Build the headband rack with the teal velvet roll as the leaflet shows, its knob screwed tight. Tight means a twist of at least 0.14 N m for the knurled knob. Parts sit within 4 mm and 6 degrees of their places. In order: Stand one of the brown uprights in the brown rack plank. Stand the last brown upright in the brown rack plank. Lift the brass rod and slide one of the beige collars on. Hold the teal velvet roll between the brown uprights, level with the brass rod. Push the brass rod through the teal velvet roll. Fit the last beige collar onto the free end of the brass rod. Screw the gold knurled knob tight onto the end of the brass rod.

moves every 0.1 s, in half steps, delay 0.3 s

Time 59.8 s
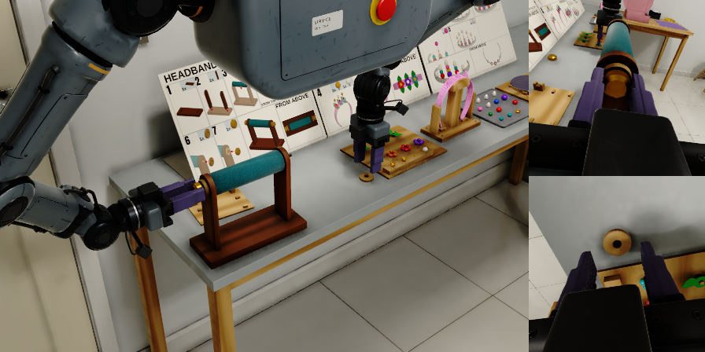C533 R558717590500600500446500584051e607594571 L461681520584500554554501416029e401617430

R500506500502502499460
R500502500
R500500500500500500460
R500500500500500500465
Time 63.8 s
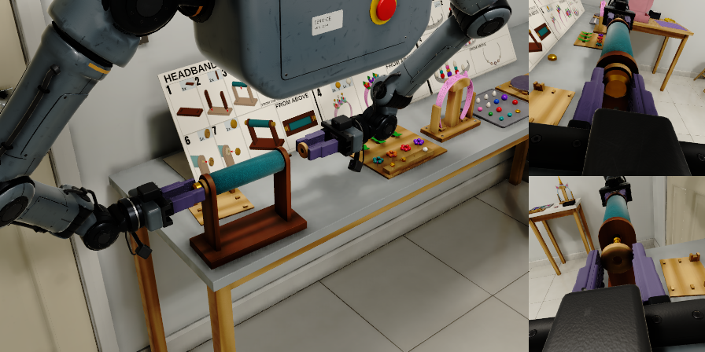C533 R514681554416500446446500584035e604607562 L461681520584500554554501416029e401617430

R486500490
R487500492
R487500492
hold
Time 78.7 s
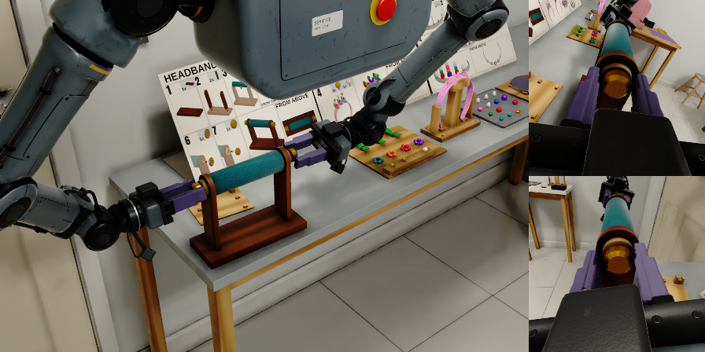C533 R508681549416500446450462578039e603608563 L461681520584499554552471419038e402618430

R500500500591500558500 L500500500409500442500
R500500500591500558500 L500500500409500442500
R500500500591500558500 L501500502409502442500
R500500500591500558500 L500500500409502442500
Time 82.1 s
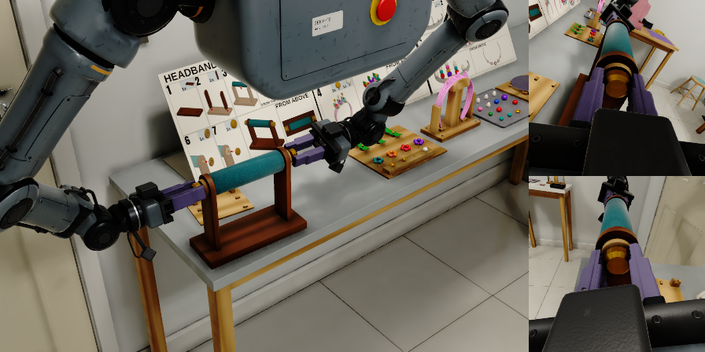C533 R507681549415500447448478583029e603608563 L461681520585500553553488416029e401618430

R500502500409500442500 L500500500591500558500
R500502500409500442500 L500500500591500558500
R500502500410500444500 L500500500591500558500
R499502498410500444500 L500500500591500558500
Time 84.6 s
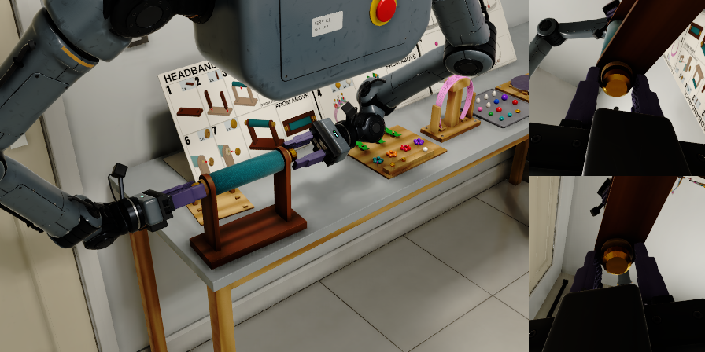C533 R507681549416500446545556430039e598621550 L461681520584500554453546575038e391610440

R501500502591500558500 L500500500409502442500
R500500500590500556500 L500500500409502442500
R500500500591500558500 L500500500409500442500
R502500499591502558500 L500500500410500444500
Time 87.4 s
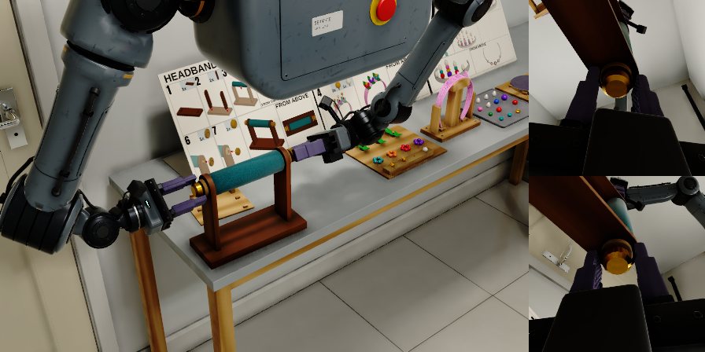C533 R507681549416500446546449427039e598603571 L461681520584500554457441568038e417628430

hold
hold
hold
hold
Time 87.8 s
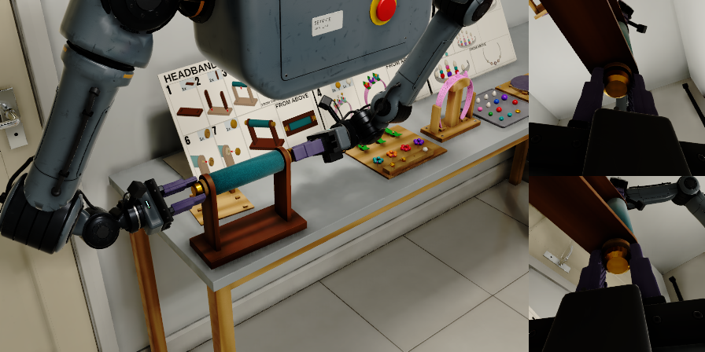C533 R507681549416500446546448428029e598603571 L461681520584500554457440567030e417628430

R499500498461500478500 L500498500537500523500e482490495
R499500498423500453500 L499498498575500549500
R499500498410500444500 L499498498591500558500
R500500500409500442500 L500500500591500558500
R500500500409500442500 L501500502591500558500
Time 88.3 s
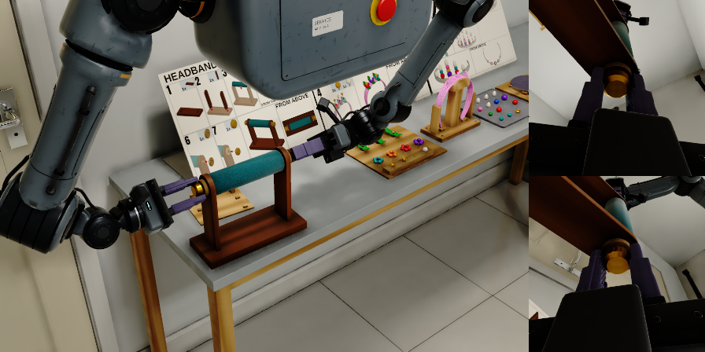C533 R507681549416500446539430440029e598603571 L461681520584500554465423554029e415627430

R500500500411500441500 L500500500591500558500
R500500500411500441500 L500498500591500558500
R500500500409500442500 L500498500589500559500
R500500500409500442500 L500500500589500559500
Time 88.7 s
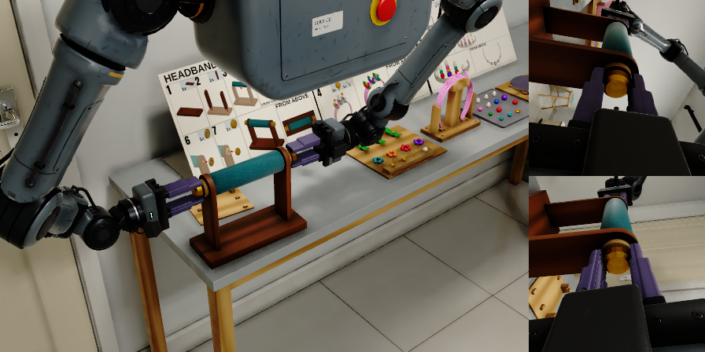C533 R507681549416500446499400502029e601605568 L461681520584499554506401490029e410624429

R498502501411500441500 L498500501591500558500
R500502500411500441500 L500500500591500558500
R499502498409500442500 L500500500591500558500
R499502498409500442500e501508490 L499500498591500558500
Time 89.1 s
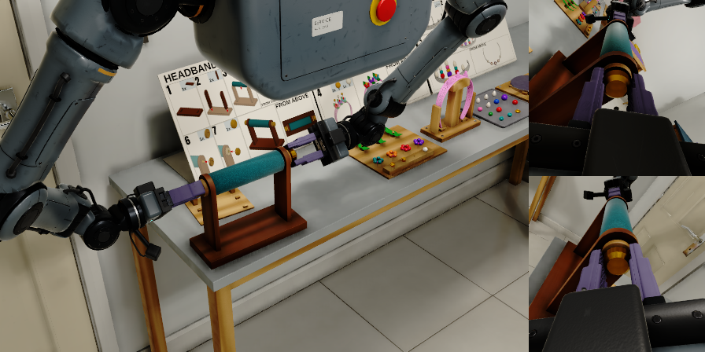C533 R507681549416500446460433563029e602607565 L461681520584500554543441432029e405621429

R499502498409500442500 L500500500590500556500
R500502500409500442500 L500500500590498556500
R499502498411500441500 L500500500591498558500
R501502497409500442500 L500498500591500558500
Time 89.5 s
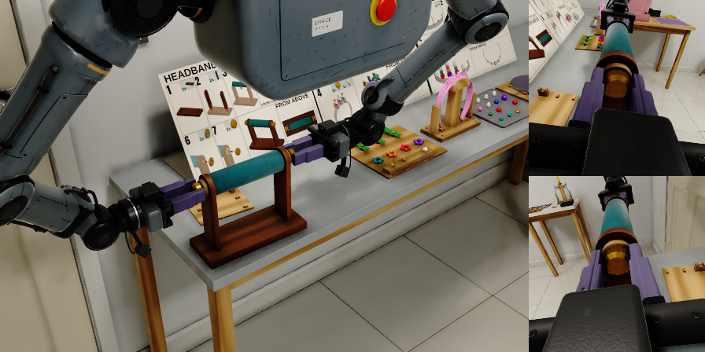C533 R507681549416500446447508584029e603609562 L461681520585500553552518417029e401617431

R501502497409500442500 L500498500591500558500
R499502498410500444500 L500500500591498558500
R499502498410500444500 L500500500590498556500
R500502500409500442500 L500500500590500556500
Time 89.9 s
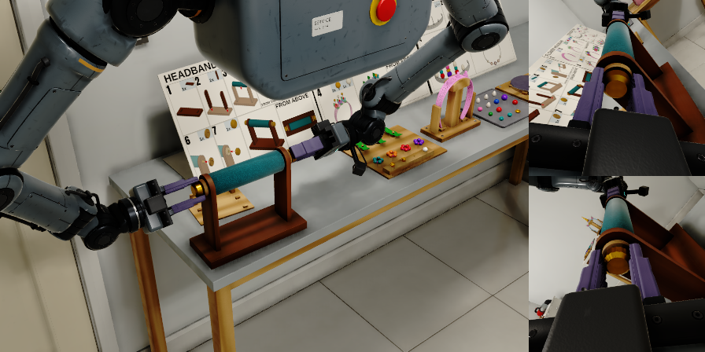C533 R507681549415500447467578553029e603612558 L461681520585500553529584454029e397615433

R500500500409500442500 L500500500591500558500
R499500498409500442500 L500500500591500558500
R499500498409500442500 L500500500589500559500
R498500501410500444500 L500500500589500559500
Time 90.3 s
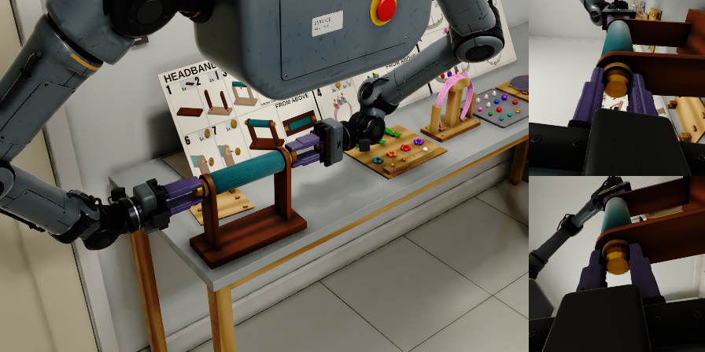C533 R507681549415500447507599488029e601616554 L461681520584499554488597520029e394612435

R498500501417500447510 L498500501584500555510
R498500501447500468500 L500500500553500532509
R500500500481500489500 L500500500519500511500
hold
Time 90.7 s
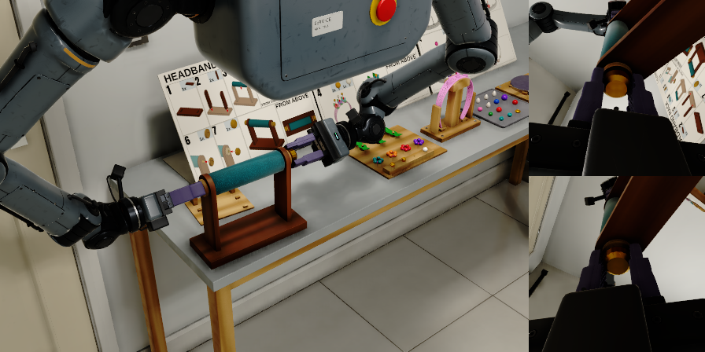C533 R507681549415500447543558431029e598620550 L461681520585500553454550573029e392610439

hold
hold
hold
hold
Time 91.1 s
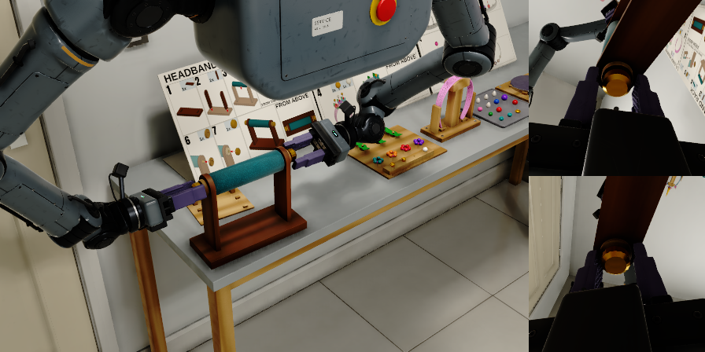C533 R507681549416500446548542423039e597622549 L461681520585500553450533580039e391609440

hold
R500500500537500523500 L500500500461500478500
R498500501577500547500 L500500500423500453500
R500500500590500556500e516478521 L500500500412500443500
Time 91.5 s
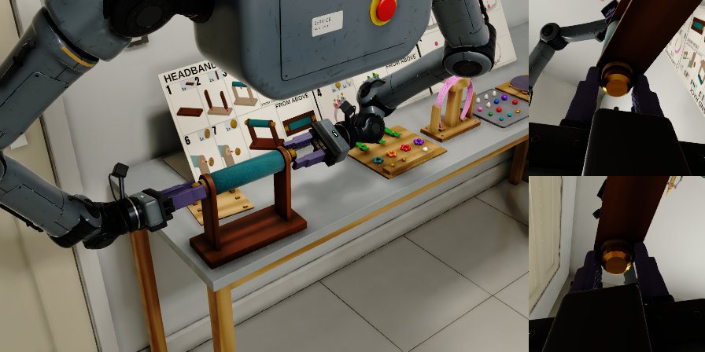C533 R507681549416500446548543424039e597622549 L461681520585500553450533580038e391609440

R500500500590500556500 L500500500410500444500
R500500500589500554500 L500500500410500444500
R500500500587500555500 L500500500411500446500
R502500499588500557500 L500500500411500446500
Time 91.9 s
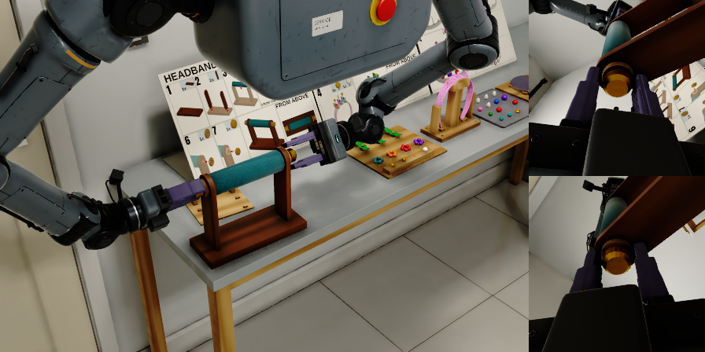C533 R507681549416500446526588460039e599619552 L461681520585500553470583548038e393611438

R500500500590500556500 L500500500412500443500
R500500500589500554500 L500502500412500443500
R500500500589500554500 L500500500410500444500e509508492
R501500502590500556500 L500498500411500446500
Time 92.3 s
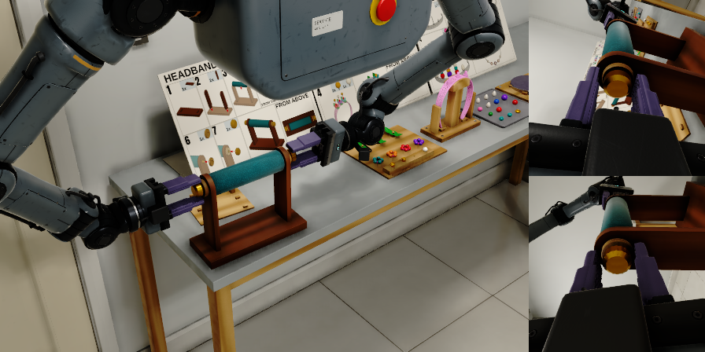C533 R507681549416500446484595525039e601615555 L461681520584500554511598483038e395613434

R500500500588500557500 L500500500411500446500
R500500500588500557500 L500500500412500443500
R500500500590500556500 L500500500412500443500
R500500500589500554500 L500500500412500443500
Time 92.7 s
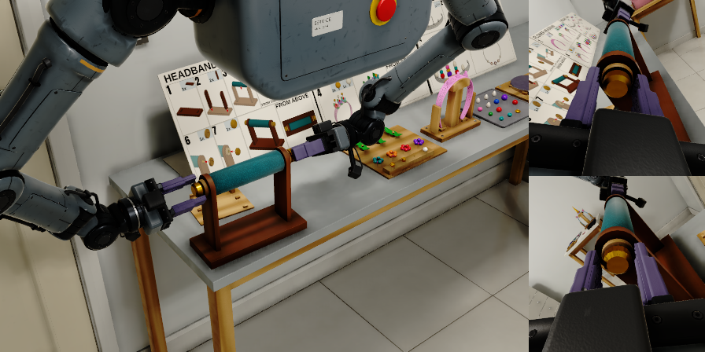C533 R507681549416500446452545575039e603611559 L461681520584500554545554429038e398615432

R500500500587502555500 L500500500410500444500
R500500500588500557500 L500500500410502444500
R500500500590500556500 L500500500412500443500
R499500503590500556500 L501500502413500445500
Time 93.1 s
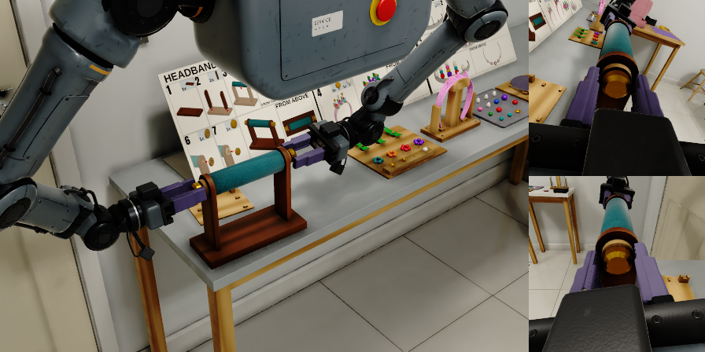C533 R507681549416500446449468580039e603608563 L461681520584500554553477418038e402618430

R502500499587500555500 L502500499413500445500
R500500500587500555500 L500500500412500443500
R500500500588502557500 L500500500412500443500
R500500500590502556500 L501500502412502443500
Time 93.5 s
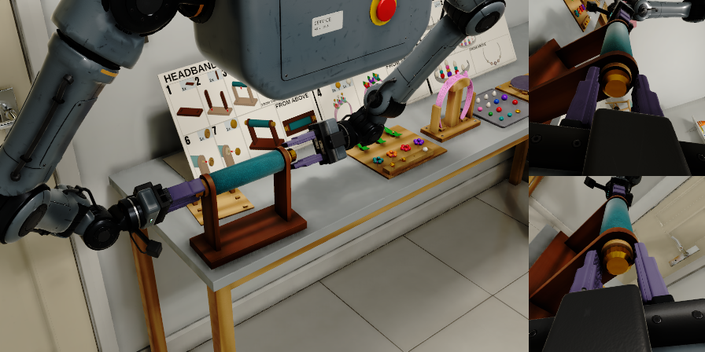C533 R507681549416500446477409535039e602606566 L461681520584500554528414457038e406622429

R502500499589500554500 L500500500410502444500
R501500502587500555500 L498500501410500444500
R498500501583500553500 L500500500418500449500
R499500498553500532500 L502500499450500468500
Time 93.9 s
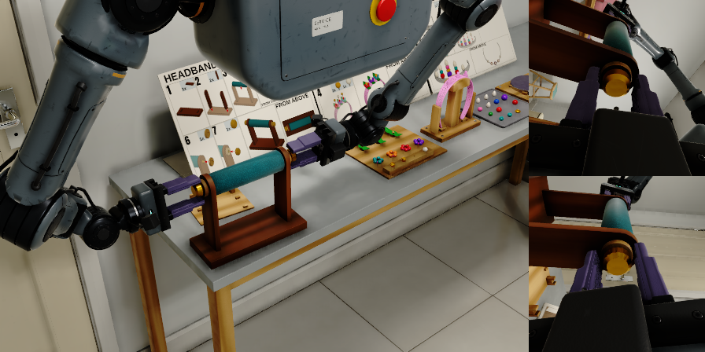C533 R507681549415500447519406470039e601604568 L461681520584500554486403522038e412625429

L500500500483500489500
R500500500501500502500
R500500500500500500461 L500500500500500500462
hold
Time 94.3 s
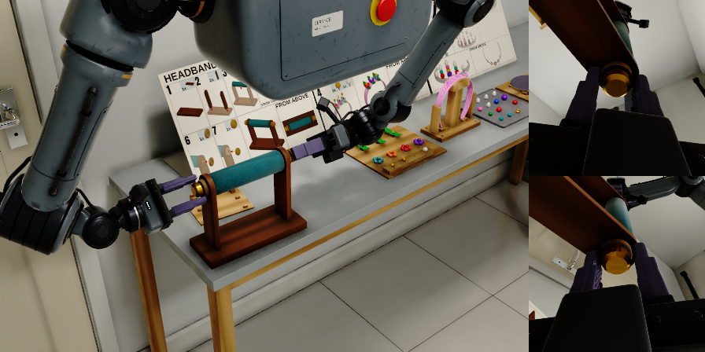C533 R507681549415500447543440432039e599603571 L461681520584500554461432562038e416628429

hold
hold
hold
hold
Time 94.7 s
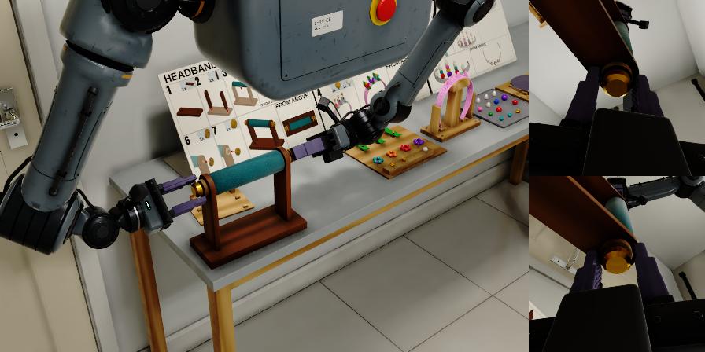C533 R507681549415500447543441432039e599603571 L461681520584500554460433563033e416628429

hold
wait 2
R500500500492500496500 L500500500507500503500
R500500500461500478500 L500500500539500522500e483490499
R499500498428500456500 L500500500572500544500
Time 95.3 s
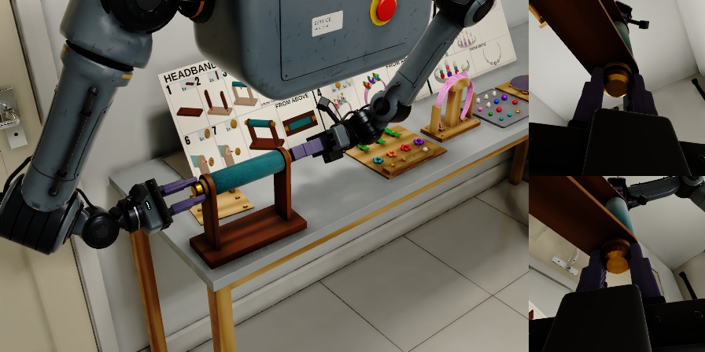C533 R507681549415500447543441432029e599603571 L461681520584500554460433562029e416628429

R499500498413500445500 L498500501587500555500
R502500499412500443500 L501498502588500557500
R502500499410500444500 L501498502588500557500
R499500498410500444500 L500500500588500557500
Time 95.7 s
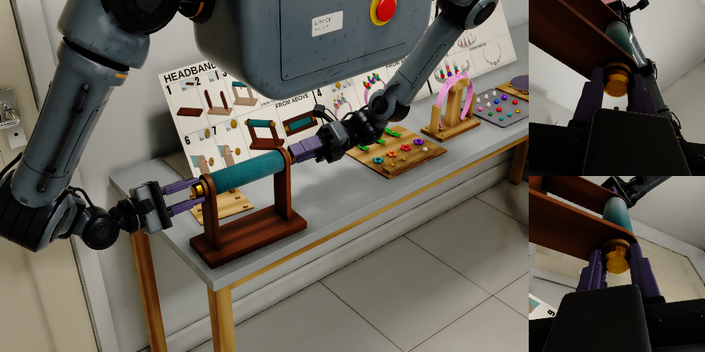C533 R507681549415500447526412459029e600604570 L461681520584499554479408533029e413626429

R497500499413500445500 L499500498590500556500
R497500499413500445500 L500500500588500557500
R500500500412500443500 L500500500588500557500
R500500500410500444500 L500500500590500556500
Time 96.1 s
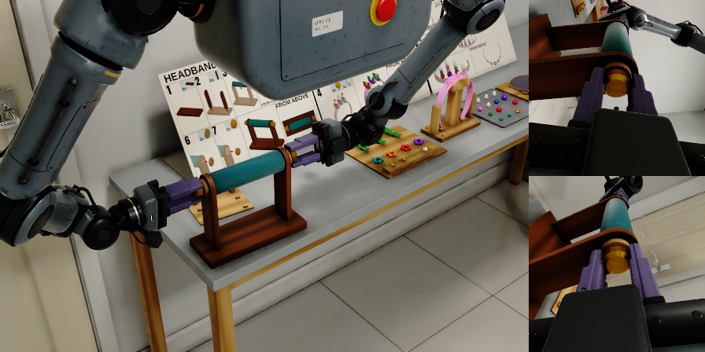C533 R507681549415500447484405525029e602606566 L461681520585499553520408467029e408623429

R500500500410500444500 L501498502590498556500
R500500500410500444500e499506491 L500498500588498557500
R499500498412500443500 L498500501588500557500
R498500501412500443500 L498500501590500556500
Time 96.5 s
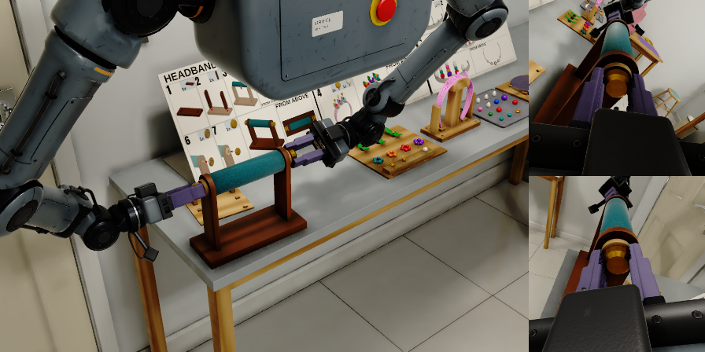C533 R507681549415500447452454575029e603608563 L461681520585500553550464421029e404620430

R500500500410500444500 L500500500590500556500
R500500500411500446500 L500498500590500556500
R497500499413500445500 L500500500590500556500
R498500501412500443500 L500500500587500555500
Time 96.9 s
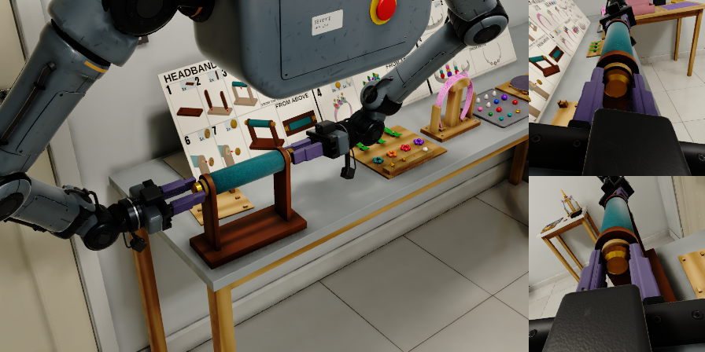C533 R507681549416500446449532580029e603610561 L461681520584500554549542423029e400616431

R500500500410500444500 L500498500587500555500
R500500500410502444500 L500498500588500557500
R498500501412500443500 L500500500590500556500
R500500500412500443500 L502500499590500556500
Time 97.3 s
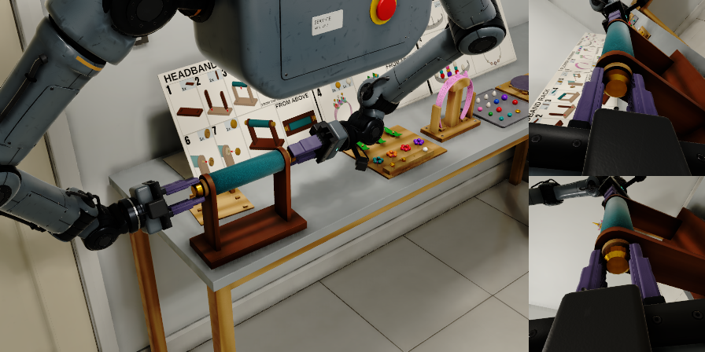C533 R507681549416500446477590536029e602613557 L461681520584500554518594471029e396614433

R500500500412500443500 L500500500590500556500
R499500498410502444500 L500500500588500557500
R498500501410500444500 L500500500590500556500
R499502498415500448500 L500500500585500552500
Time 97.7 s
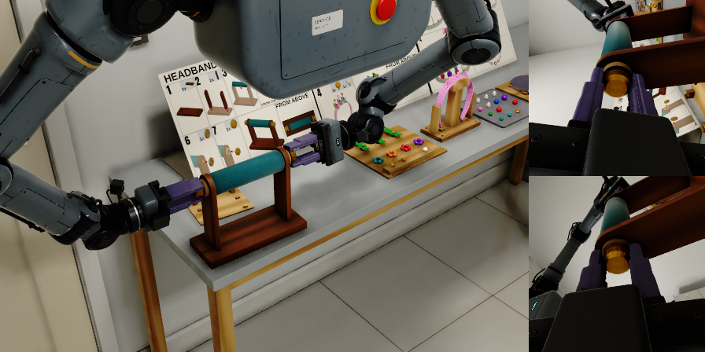C533 R507681549416500446519594471029e600617553 L461681520584500554477590537030e394611436

R500500500449500467500 L498500501553500532500
L500500500519500511500
R500500500495500496500
hold
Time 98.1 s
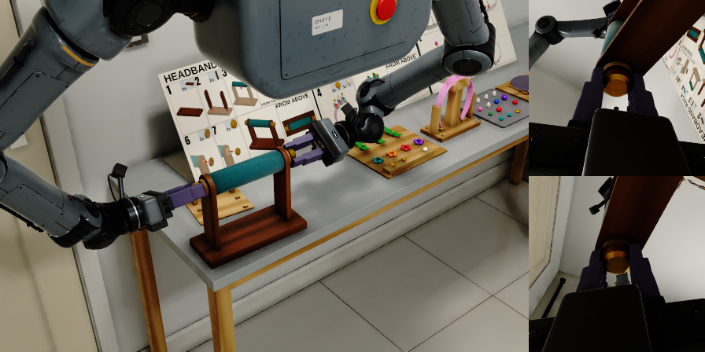C533 R506681549415500447547547425029e597621549 L461681520584500554451538578030e392609440

hold
R500500500497500499517 L502500499502500503517
hold
L500500500501500502500
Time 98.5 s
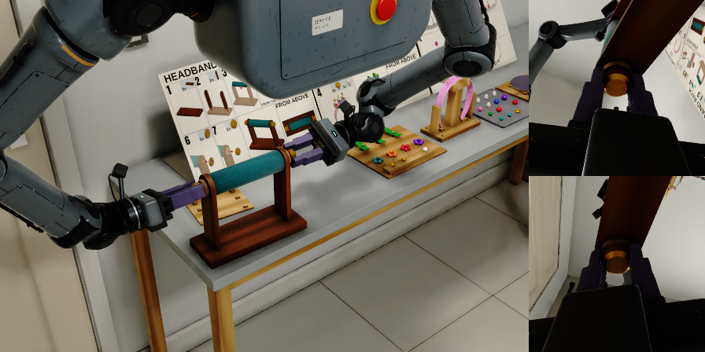C533 R506681549416500447548543424029e597622548 L461681520584499554450535579029e391609440

hold
R500500500500500500500
hold
hold
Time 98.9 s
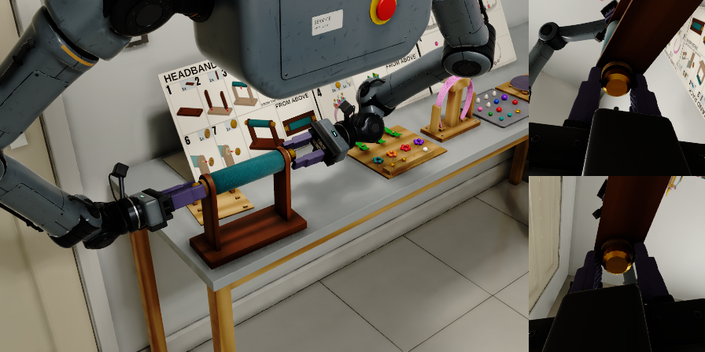C533 R506681549416500446548543424045e597622549 L461681520584500554450534579042e391609440

hold
R508500504e508492509 L492500496
R518500512e512484518 L482500488
R534500523e513478527 L467500479
R548500528e511474531 L452500472
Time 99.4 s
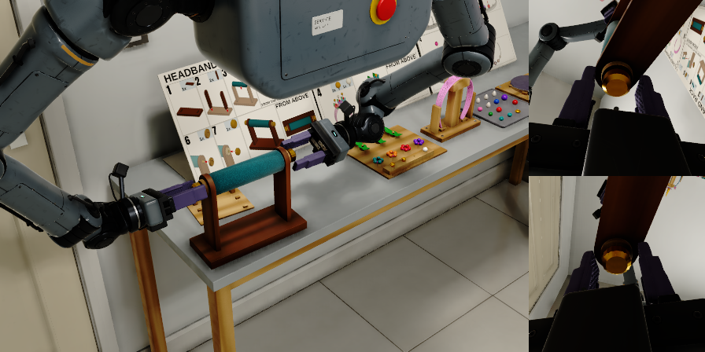C533 R507681549416500446548543424046e597622549 L461681520584500554450534580046e391609440

R553500532e510470537 L446500466
R550500532e505470537 L449500467
R538500525 L462502475
R524500515 L476500485
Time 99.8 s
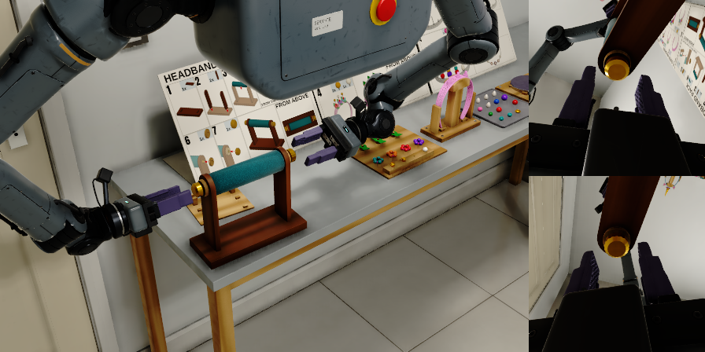C533 R515681554416500446548543424046e599617554 L452681515584500554449534579046e389607437

R512500507 L488500493
hold
hold
hold
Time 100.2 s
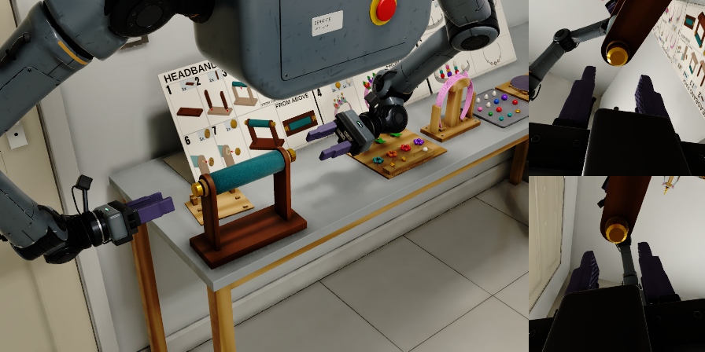C533 R522681559416500446548543424046e600613560 L445681510584500554449534579046e388604434

hold
hold
hold
hold
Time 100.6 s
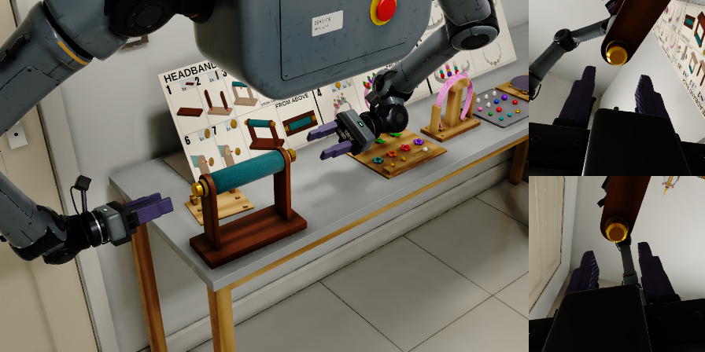C533 R522681559416500446548543424046e600612561 L445681510584500554450534580046e388604434

hold
hold
hold
hold
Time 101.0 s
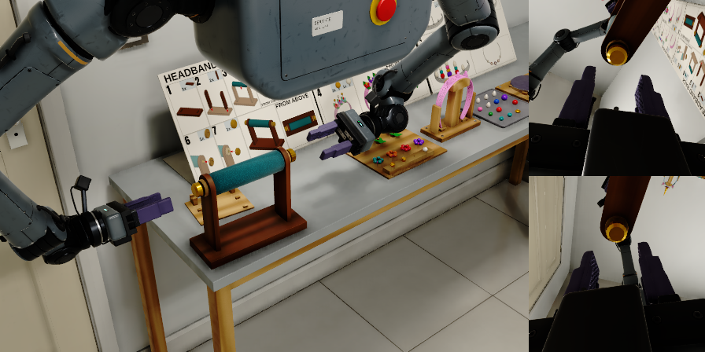C533 R522681559416500446548543424046e600612561 L445681510584500554450534580046e388604434

done
